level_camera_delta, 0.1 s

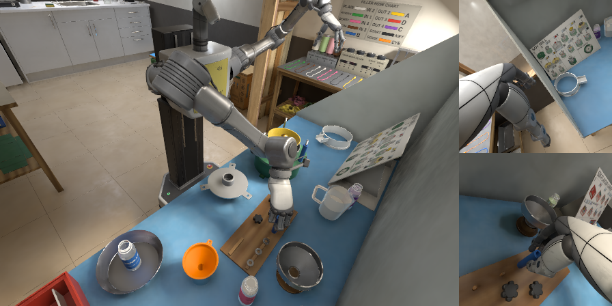R 199 603 392, 0 100 0, -2 0 -100, 18, tips 16 35 134, 26 68 136, 6 70 135, -11 43 71. L 510 267 1191, 0 100 0, -74 0 67, 104, tips 9 10 133, 25 -112 135, 7 -113 135, -11 -113 131. Base. Camera 1464, 4 65 76, 100 -7 0

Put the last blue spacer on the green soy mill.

R500501500500500500492t501504500i500494500m500496500r500500500 L500500500500500500500 B500500500
